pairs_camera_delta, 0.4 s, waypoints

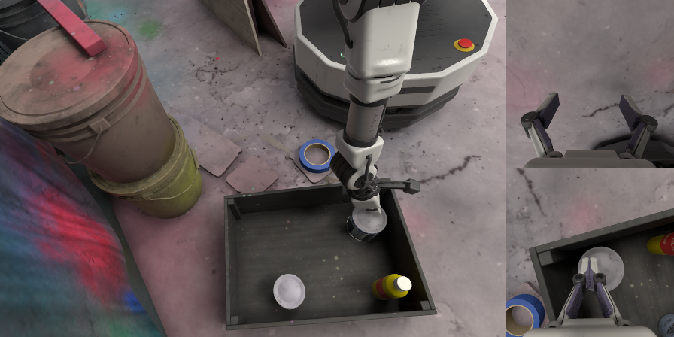R 306 99 689, 51 46 72, -16 88 -45, 0. L 652 68 618, 11 47 87, -99 4 11, 96. Camera 793, -11 -47 -87

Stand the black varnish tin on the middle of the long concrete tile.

R: position x=-12 y=+26 z=-10 rotation rx=+0.0 ry=-0.1 rz=+0.1 | L: position x=+0 y=+0 z=+0
